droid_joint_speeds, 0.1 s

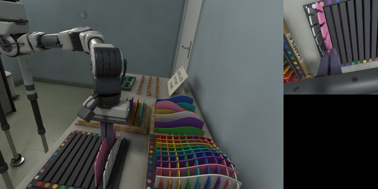R joints 4 101 98 61 77 89 27, 784 -364 82, 0 0 -100, -100 2 0, 2. Torso joints 566. Base. Camera 885 -706 397, -4 90 -43, 99 9 10

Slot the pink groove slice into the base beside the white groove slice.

[0.12, -0.02, 0.10, -0.10, 0.06, 0.06, 0.00, 1.00, 0.000, 0.000, 0.000, 0.00]
